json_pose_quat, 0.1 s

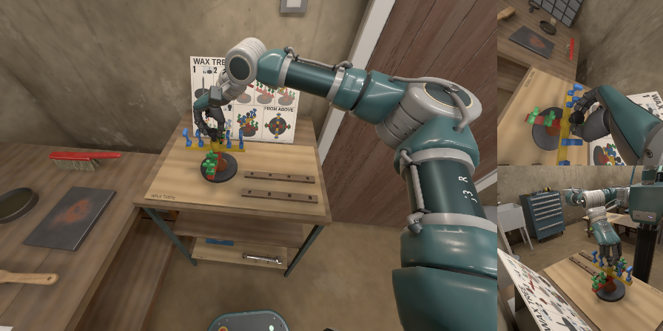R 568 62 1040, 0 0 -100, 47 88 0, 25, tips 15 26 125, 24 66 126, 6 67 125, -10 40 66, -22 39 59. Camera 133 -9 1375, 66 -5 -75, -8 -100 0
{"arm": {"position": [0.568, 0.062, 1.040], "rotation": [0.002, 0.241, 0.971, -0.001], "gripper": 0.025, "thumb": [0.015, 0.026, 0.125], "index": [0.024, 0.066, 0.126], "middle": [0.006, 0.067, 0.125], "ring": [-0.010, 0.040, 0.066], "little": [-0.022, 0.039, 0.059]}}

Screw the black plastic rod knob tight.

{"arm": {"position": [0.569, 0.063, 1.040], "rotation": [0.002, 0.239, 0.971, -0.001], "gripper": 0.010, "thumb": [0.015, 0.029, 0.125], "index": [0.024, 0.063, 0.126], "middle": [0.006, 0.063, 0.125], "little": [-0.021, 0.039, 0.059]}}
